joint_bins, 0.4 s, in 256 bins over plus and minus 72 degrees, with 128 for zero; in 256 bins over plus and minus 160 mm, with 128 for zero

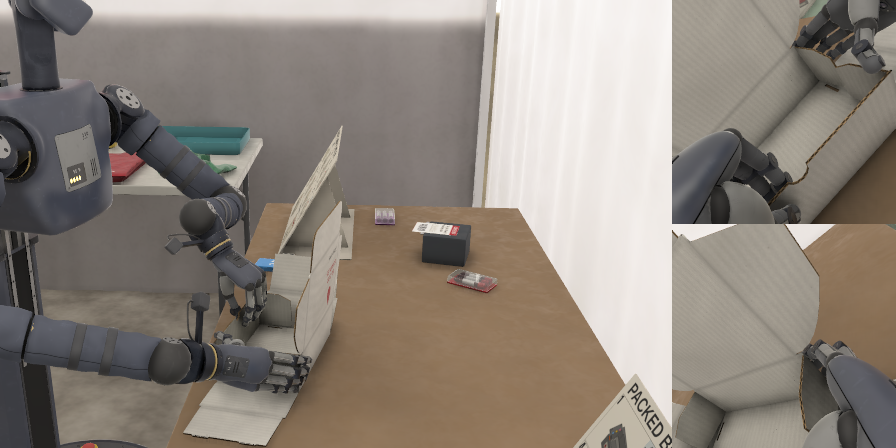R joints 39 51 -61 82 139 -28 2, 573 -158 853, -9 95 -28, 98 4 -20, 96, tips 15 -36 106, 21 130 106, 4 130 108, -12 131 104, -30 124 85. L joints 46 16 -71 109 14 -88 63, 479 -34 839, 4 -1 -100, -97 22 -4, 0, tips 15 -40 123, 21 -55 124, 3 -50 125, -12 -47 120, -28 -51 109. Torso joints 677. Base. Camera 1026 -1304 1516, -26 91 -33, 96 27 1

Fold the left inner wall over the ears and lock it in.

118 125 140 127 128 127 115 255 128 128 128 128 127 128 128 128 128 128 128 128 128 128 128 128 128 128 128 128 128 128 0 128 128 128 128 128 128 127 127 129 128 128 128 128 128 128 128 128 128 128
